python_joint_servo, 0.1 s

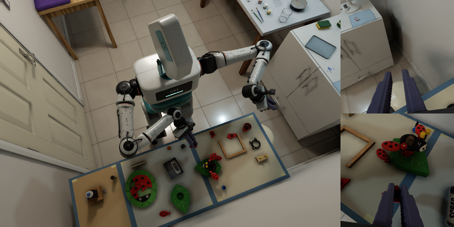R joints 91 17 -103 132 -139 83 97, 396 29 95, 59 27 -76, 41 -91 0, 13. L joints 134 84 -123 132 55 -112 -75, 380 517 229, 27 69 -67, 93 -37 0, 21. Torso joints 383. Base. Camera 650 -180 1339, -37 11 -92, 35 94 -3
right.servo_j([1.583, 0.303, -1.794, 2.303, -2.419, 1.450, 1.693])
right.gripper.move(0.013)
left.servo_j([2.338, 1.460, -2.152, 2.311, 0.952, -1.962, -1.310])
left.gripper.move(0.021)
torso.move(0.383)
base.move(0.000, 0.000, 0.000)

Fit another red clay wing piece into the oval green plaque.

right.servo_j([1.648, 0.562, -1.835, 2.390, -2.393, 1.211, 1.448])
right.gripper.move(0.000)
left.servo_j([2.334, 1.461, -2.156, 2.313, 0.947, -1.959, -1.304])
torso.move(0.385)
